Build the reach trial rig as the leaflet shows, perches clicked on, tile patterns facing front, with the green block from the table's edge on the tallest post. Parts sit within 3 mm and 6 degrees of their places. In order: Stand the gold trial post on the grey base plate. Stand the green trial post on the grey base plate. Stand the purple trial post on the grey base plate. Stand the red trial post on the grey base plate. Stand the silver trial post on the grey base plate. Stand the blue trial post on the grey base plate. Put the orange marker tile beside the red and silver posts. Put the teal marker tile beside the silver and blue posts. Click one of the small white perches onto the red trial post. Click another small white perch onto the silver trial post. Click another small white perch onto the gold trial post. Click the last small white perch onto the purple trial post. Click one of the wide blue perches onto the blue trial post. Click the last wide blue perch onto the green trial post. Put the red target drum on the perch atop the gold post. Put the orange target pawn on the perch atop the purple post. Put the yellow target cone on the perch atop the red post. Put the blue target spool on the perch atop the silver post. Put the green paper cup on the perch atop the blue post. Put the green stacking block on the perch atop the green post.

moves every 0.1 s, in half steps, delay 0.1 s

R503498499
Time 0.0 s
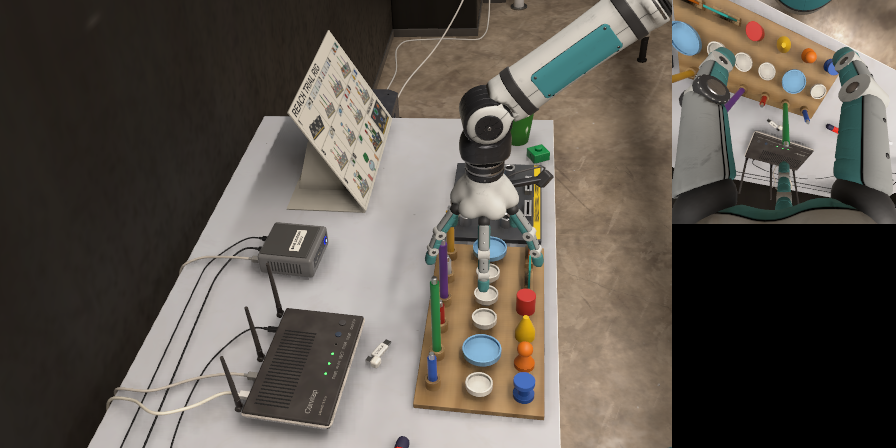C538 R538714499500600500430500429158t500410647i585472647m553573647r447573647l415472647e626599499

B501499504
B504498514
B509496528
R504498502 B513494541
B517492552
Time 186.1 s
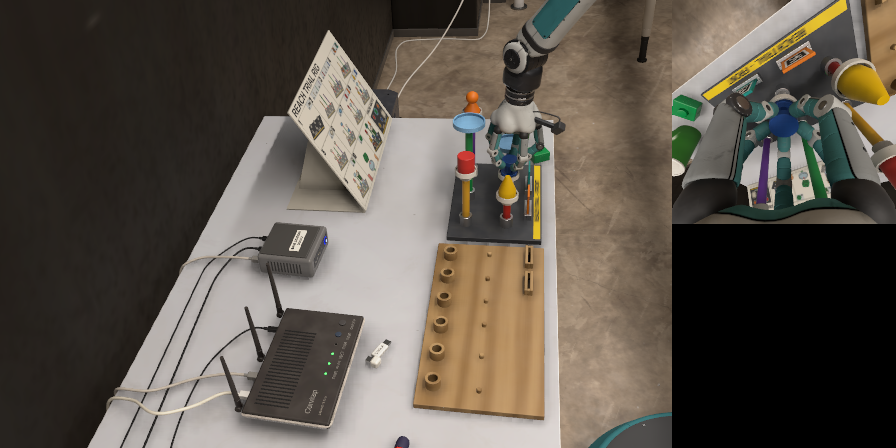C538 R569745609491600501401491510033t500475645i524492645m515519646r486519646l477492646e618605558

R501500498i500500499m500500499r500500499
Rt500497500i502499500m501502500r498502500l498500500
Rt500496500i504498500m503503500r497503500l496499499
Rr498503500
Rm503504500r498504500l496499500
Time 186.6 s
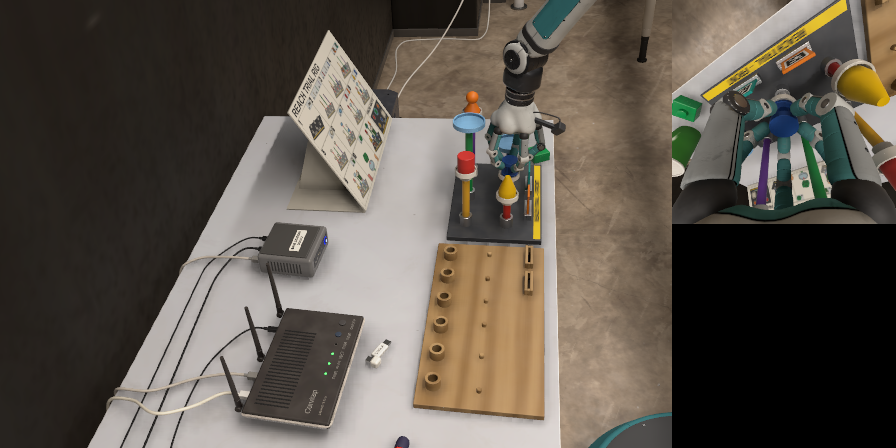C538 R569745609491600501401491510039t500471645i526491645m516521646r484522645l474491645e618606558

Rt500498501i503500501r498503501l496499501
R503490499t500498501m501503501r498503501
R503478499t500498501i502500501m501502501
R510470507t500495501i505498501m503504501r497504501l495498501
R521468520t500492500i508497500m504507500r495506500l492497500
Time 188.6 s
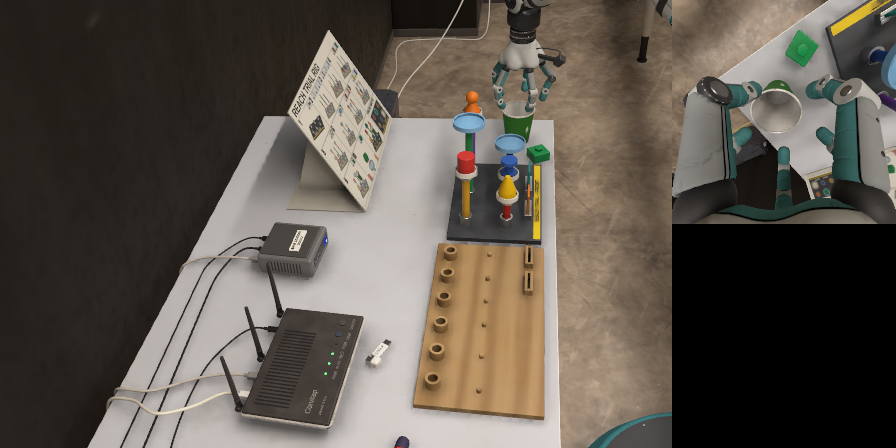C538 R586745675500600499400500510090t500447647i550484646m531543647r469542646l450483646e623641590

R501508503
hold
R502498496
hold
R501506498
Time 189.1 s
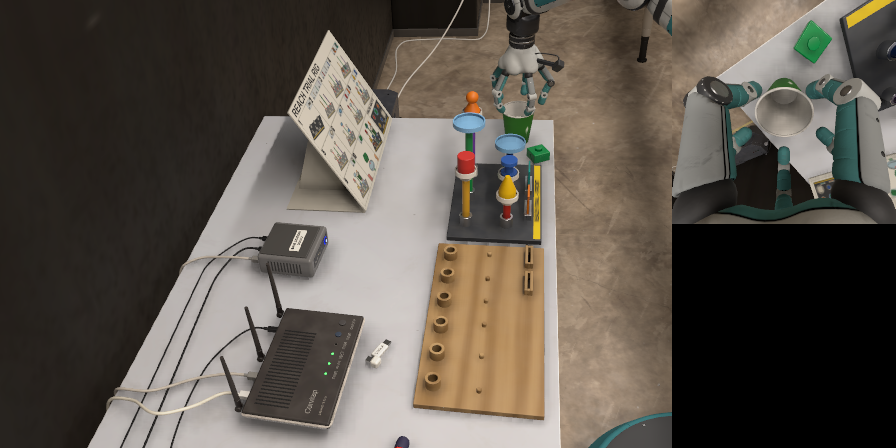C538 R586747676500600500400500510090t500447647i550484646m531543647r469542646l450483646e623642590

R501522498
R502532496
R502532496501500498500
R502524496t500503500i497501500m498497500r502497500l503501500
R499512497t500505500i496501500m497496500r503496500l504502500
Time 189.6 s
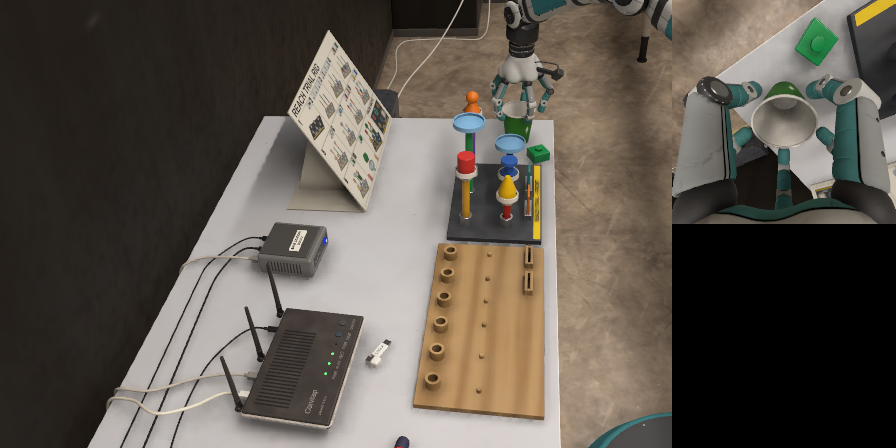C538 R586754676501600500400501510089t500447647i550484646m531543647r469542646l450483646e622646592

Rt500505500i496501500m497496500l504502500
R502498496t500505500i496501500m497496500r503496500l504502500
Rt500505500i496501500m497496500r503496500l504501500
R501498498t500504500i496501500m497496500l504501500
Rt500501500i499500500m499499500r501499500l501500500
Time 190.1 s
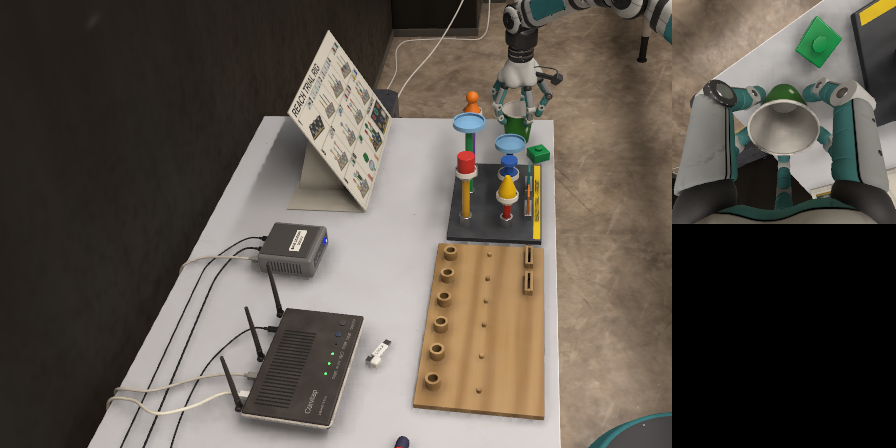C538 R586755676501600500400500510075t500455647i544485646m527537647r473537647l456486646e622647592

Rt500507498i490503498m494492497r506492497l510503498
Rt500513496i482506495m489485494r511485494l518506495
Rt500516495i480507494m487482493r513482493l520507494
R502496496t500513496i484505495m490486495r510486495l516505495
Rt500510498i488504497m492489497r508489497l512504497
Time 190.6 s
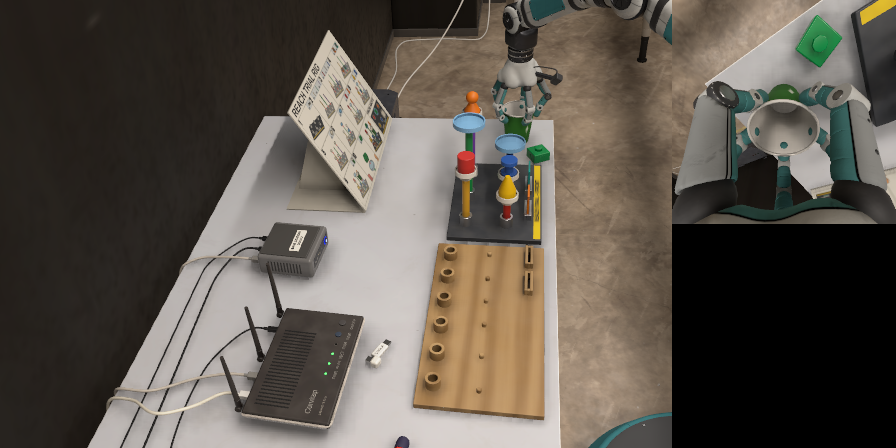C538 R586755676501600500400500510067t500458646i539487646m524533645r476534645l461487646e622647592

Rt500507498i492503498m494493498r506492498l507502498
Rt500505499i495502499m497496499r504494499l504501499
Rt500503500i498501500m499498500r503496500l501500500
R502494496t500501500i499500500m500501500r502498500l499499500
R501480494t500501500i501500500m501501500r501499500l498499500
R503460490m501501500
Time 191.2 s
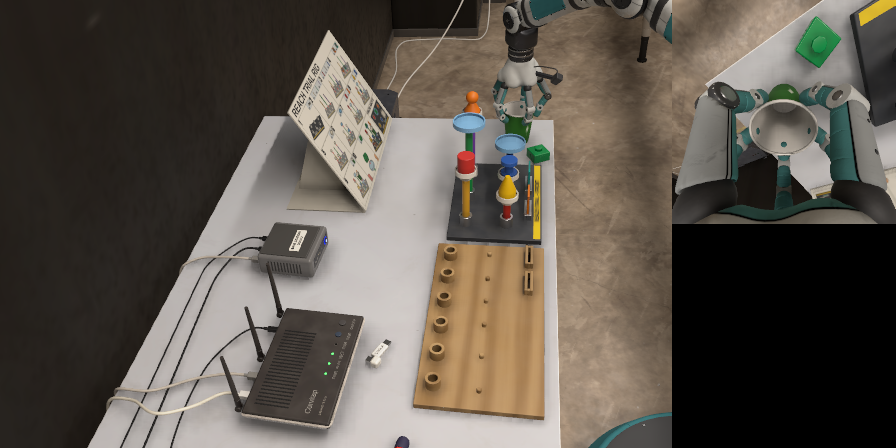C538 R586752675500600500400500510069t500457646i541487646m525534646r475534646l459487646e622645591

R506440472500504500500t500500499i501499500l499500500
R509428450500506500500r500499500
R508424434500506500500t500501500i499500500
R511428424500506500500t500504500i495502499m496496499r503496499l505502499
R512436418498506499500t500508499i490504498m493491498r507491497l510504498
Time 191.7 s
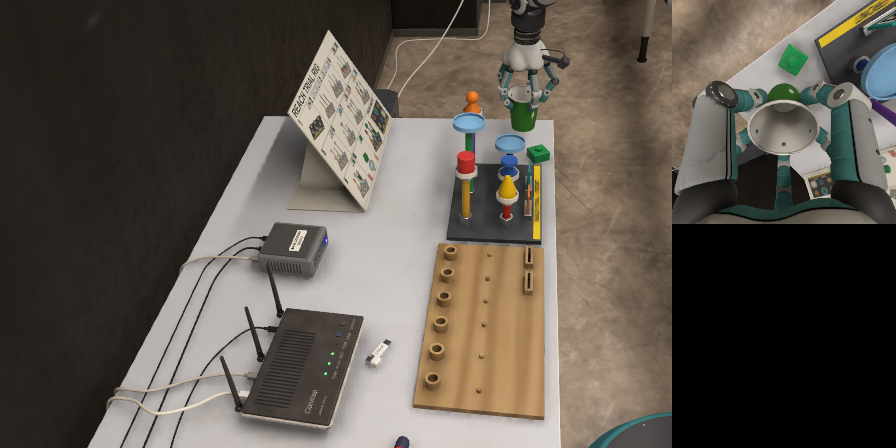C538 R588736662500600501401500514069t500457646i541486646m525534646r475534646l458486646e625623580

R511442415498506499500t500509498i488504497m492489497r508489496l513504497
R504448412t500506498i492502498m495493498r506493497l508503498
R496452411498504499500t500504499i496501499m497496499r504495499l505502499
R479464421498504499500t500502499i498500499m498499499r502497499l502501499
R460478435497504501500t500501500i499500500m499500500r501498500l501500500
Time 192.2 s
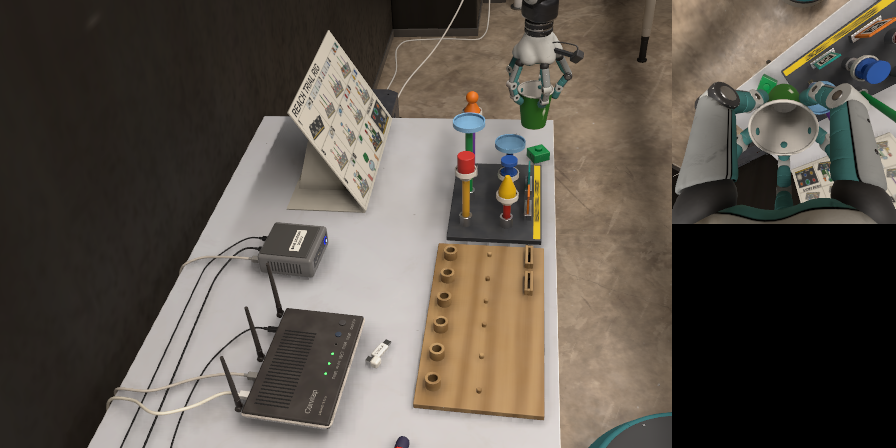C538 R587723639501600501402500519068t500458646i540487646m524533646r475534646l460487646e628605564

R445498455i499500500m500501500l499500500
R437512473500502500500t500501500i500499500r500499500
R451520485t500501500
R473520495t500500499i501500500r500500499
R492512498l499500500
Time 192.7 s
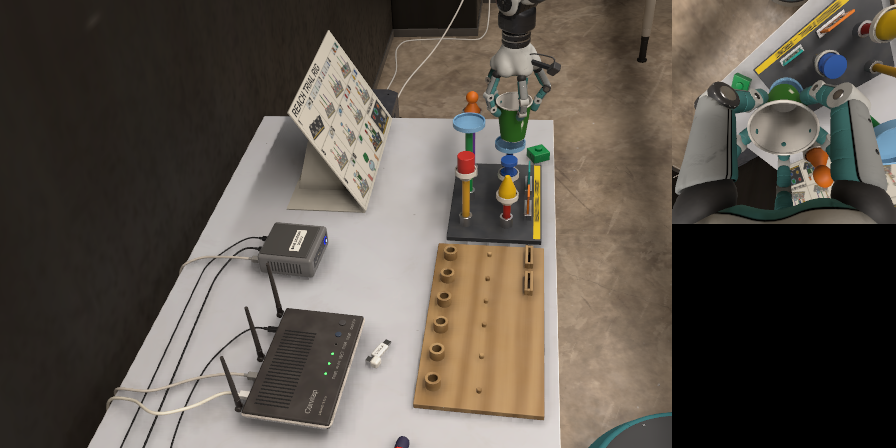C538 R573726632501600501402501520070t500457646i542486646m525535646r475535646l458487646e622607562

Rl500500501
Rt500504500i495502499m497497499r503496499l505501499
Rt500508499i490503498m494492498r506491498l510503498
Rt500512497i484505495m490487495r510486495l516505495
R501502498497500501500t500509497i488504496m492489496r508489496l512504496
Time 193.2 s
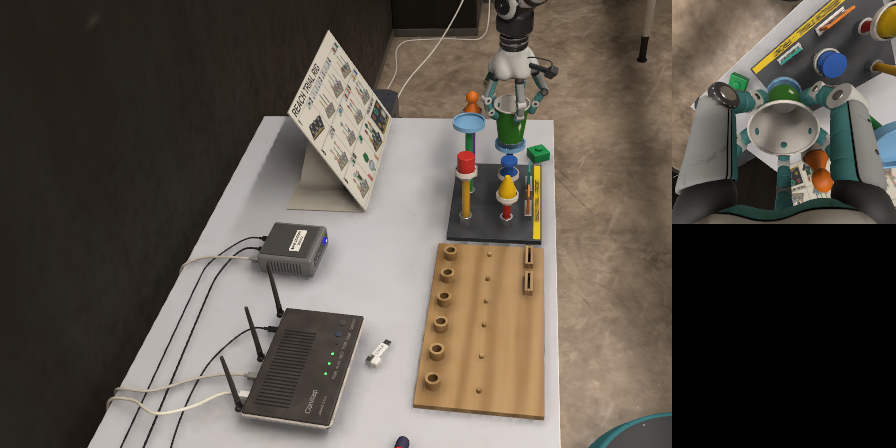C538 R573726632500600501402500520067t500459646i540487646m524533646r476533646l460487646e622607563

R502506496t500505499i493502498m495493498r505493498l508503498
R504512497t500503500i497501500m497496499r503496500l505502499
R502514496t500502500i499500500m498498500r502498500l503501500
R501510498t500501500i499500500m499499500r501499500l501500500
R501504498i499500500m500500499r500499500l500500499
